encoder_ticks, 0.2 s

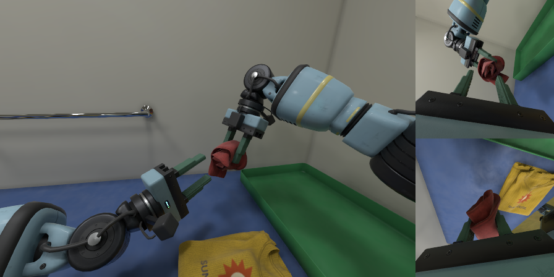R joints 149 21 -87 52 -59 101 100, 635 -129 200, -10 38 -92, -88 -47 -10, 39. L joints 135 35 -100 118 -37 -34 -138, 573 -43 197, 55 -80 22, 6 -23 -97, 51. Torso joints 213. Base. Head -8 18. Camera 266 -13 374, 94 -13 -31, -14 -99 0
3742,2284,1063,2642,1378,3199,3191,39,3584,2451,905,3391,1628,1664,477,51,213,0,0,2048,1957,2253

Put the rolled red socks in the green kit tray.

3742,2284,1063,2642,1378,3199,3191,39,3581,2434,904,3381,1630,1658,474,51,213,0,0,2048,1957,2253
